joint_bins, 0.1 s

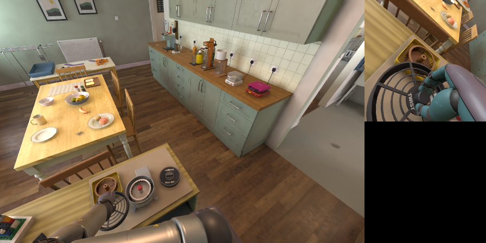R joints -76 66 -36 106 -1 -6 63, 446 308 932, 0 -1 -100, 100 4 0, 20, tips 15 29 124, 23 64 125, 6 63 126, -10 41 57, -22 42 52. Torso joints 871. Base. Camera 14 116 1765, 66 -38 -65, -49 -87 0

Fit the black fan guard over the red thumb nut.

153 121 133 134 86 103 115 12 128 128 128 128 128 128 128 128 128 128 128 128 128 128 128 128 128 128 128
